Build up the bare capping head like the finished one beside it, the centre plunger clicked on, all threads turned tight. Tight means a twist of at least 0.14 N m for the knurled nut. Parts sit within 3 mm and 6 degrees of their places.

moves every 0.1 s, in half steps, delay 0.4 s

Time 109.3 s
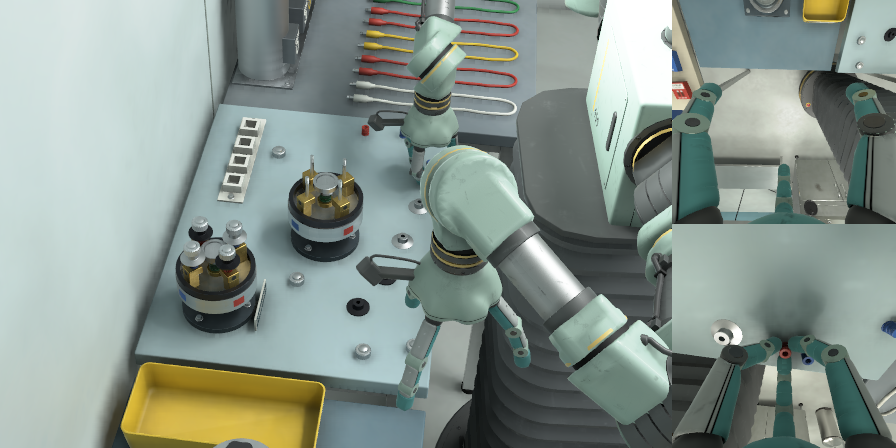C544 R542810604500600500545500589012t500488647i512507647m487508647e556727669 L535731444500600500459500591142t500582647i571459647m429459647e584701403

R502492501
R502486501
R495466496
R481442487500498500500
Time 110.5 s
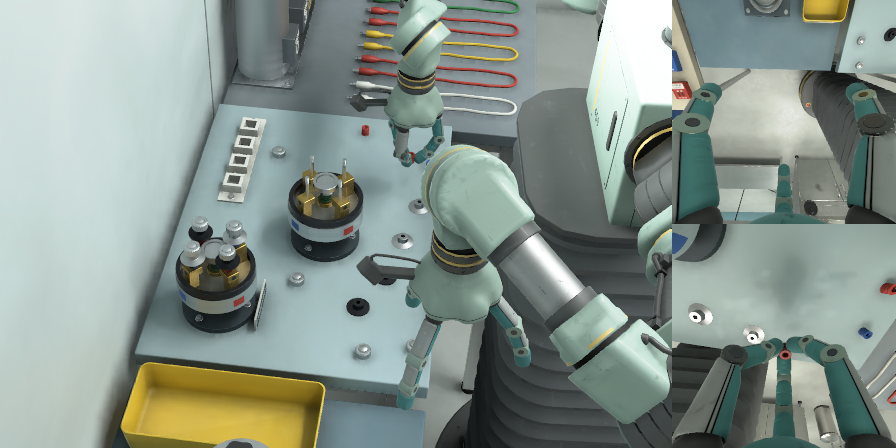C544 R532794598500600500543500590008t500490646i511506646m488507646e550717664 L535731444500600500459500591142t500582647i571459647m429459647e584701403

R391420434499494502500
R404438440
R428466457
R456494475
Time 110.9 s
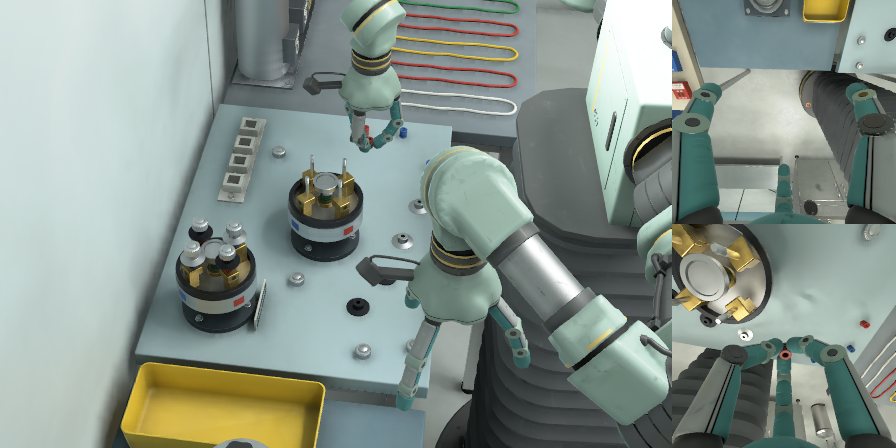C544 R514777587501600500540499592008t500490646i511506646m488507646e539705651 L535731443500600500459500591142t500582647i571459647m429459647e584701403

R480514489
R494520498
R501514503t500509496i486495493m514493492
hold
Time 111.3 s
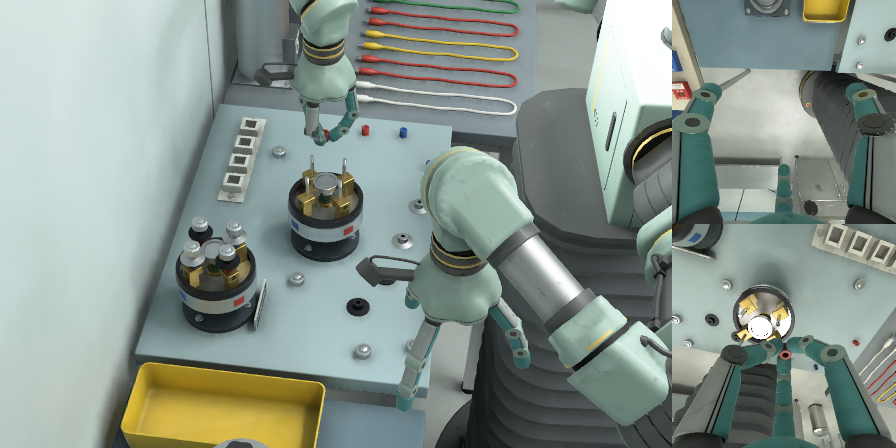C544 R497766577500600500538500593008t500490646i511506646m488507646e532698637 L535731443500600500459500591142t500582647i571459647m429459647e584701403

R504502501
hold
hold
hold
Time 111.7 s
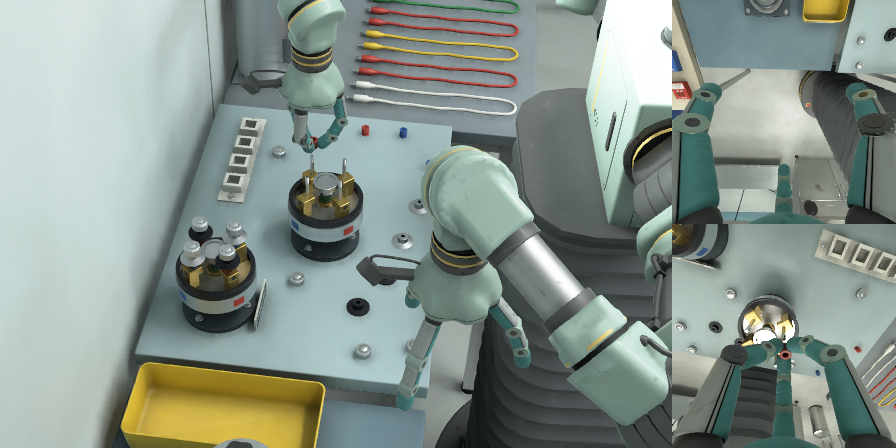C544 R494768575500600500538500593008t500490646i510506646m488507646e531700635 L535731444500600500459500591142t500582647i571459647m429459647e584701403

hold
hold
hold
R503496503
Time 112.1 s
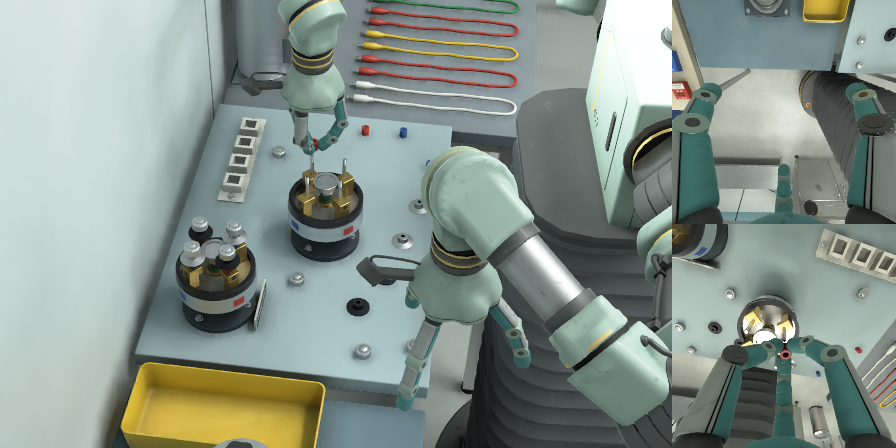C544 R494769575500600500538500593008t500490646i511506646m488507646e531700635 L535731443500600500459500591142t500582647i571459647m429459647e584701403

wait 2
R501504503
R498510499
R498514499
R500514500
R502514501i486495492m515493491
R504514501
hold
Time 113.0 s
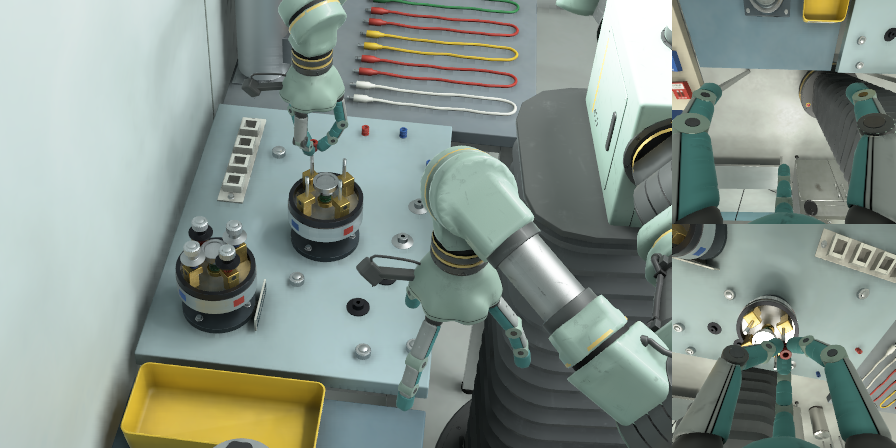C544 R494770575500600500538500593008t500490646i511506646m488507646e530701635 L535731443500600500459500591142t500582647i571459647m429459647e584701403

hold
hold
hold
R501514503
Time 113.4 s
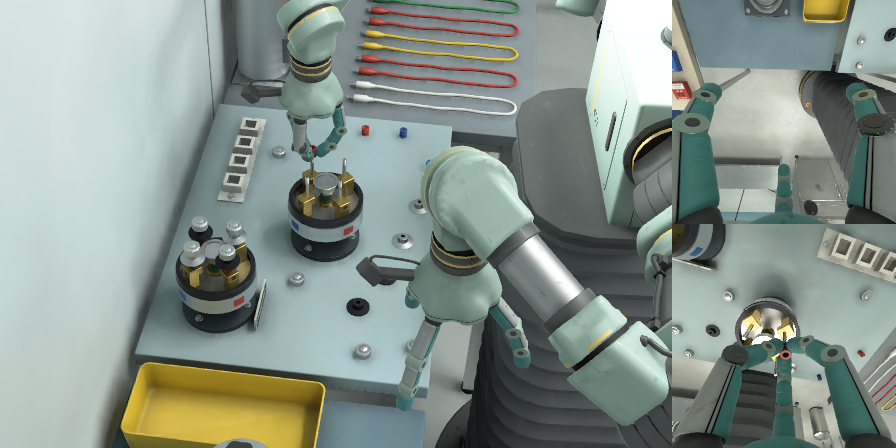C544 R494772575500600500538500593008t500490646i511506646m488508646e530702635 L535731443500600500459500591142t500582647i571459647m429459647e584701403

R501530503
R503544503
R503546503
R503536503
R501522503
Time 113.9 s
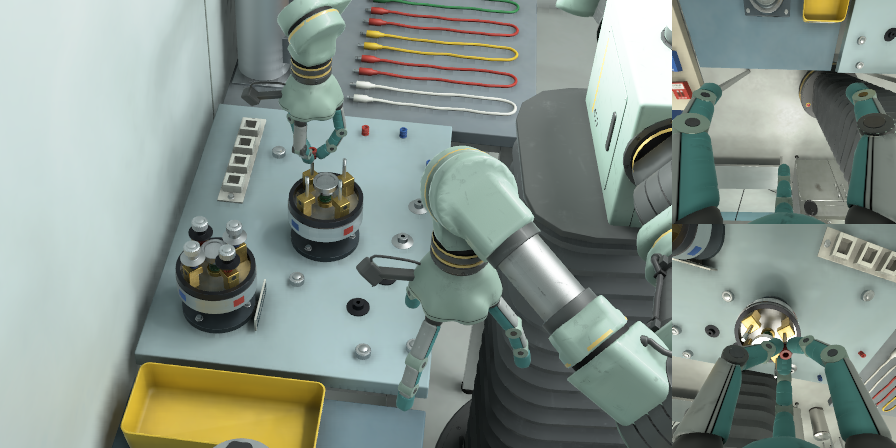C544 R494774575500600500538500593008t500490646i511506646m488508646e530703635 L535731443500600500459500591142t500582647i571459647m429459647e584701403

hold
hold
R504498501
Rt500508496i485496493
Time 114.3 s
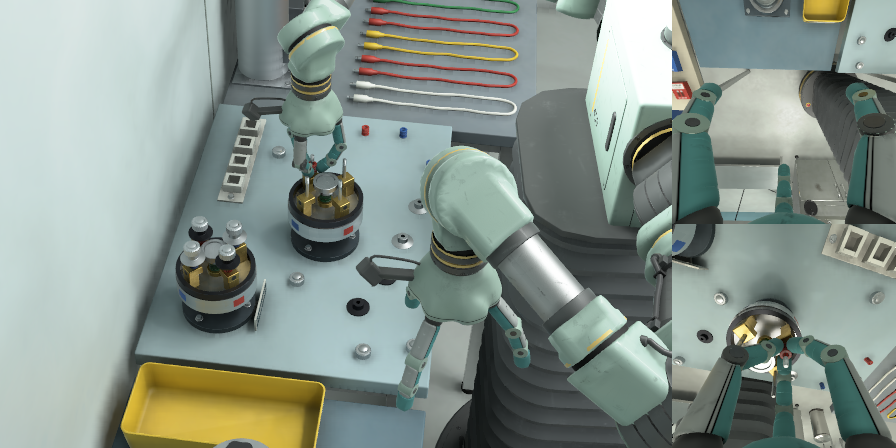C544 R494781575500600500538500593008t500490646i511506646m488508646e529708634 L535731443500600500459500591142t500582647i571459647m429459647e584701403

hold
hold
Rt500504498i492498496m508497496
R503492503t500499500i500499500m501500500
R503472503t500498500i501500500m499501500
